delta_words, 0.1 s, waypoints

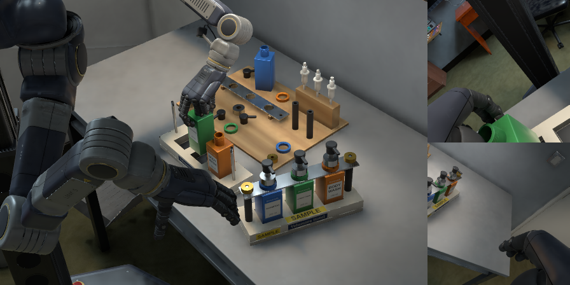R -90 776 762, 0 100 0, 92 0 38, 96, tips 15 -12 123, 21 106 124, 4 106 125, -13 107 122, -28 104 102. L -108 995 1340, -1 100 0, 79 1 61, 44, tips 15 -16 125, 24 -75 125, 7 -75 125, -10 -43 56, -22 -42 51. Base. Camera 1160, -5 63 78, 100 7 0

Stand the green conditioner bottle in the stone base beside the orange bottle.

R left 1 up 1 away 1 cw 1 L left 1 down 8 cw 1 close 15t502471493i498515497m499514496r500501500l501500500 B500499500
